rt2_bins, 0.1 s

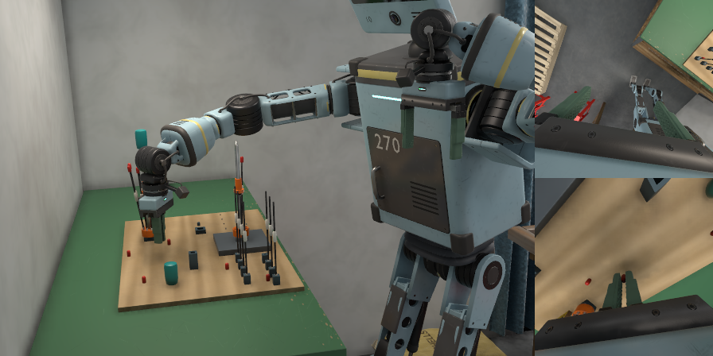R 607 -352 63, 0 0 -100, 70 71 0, 8. L 322 333 378, 0 0 -100, 0 -100 0, 110. Base. Camera 1141 1167 625, -48 -84 -25, -86 50 -4

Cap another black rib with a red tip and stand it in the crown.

0 119 140 140 128 128 128 254 128 128 128 128 128 128 0 128 128 128
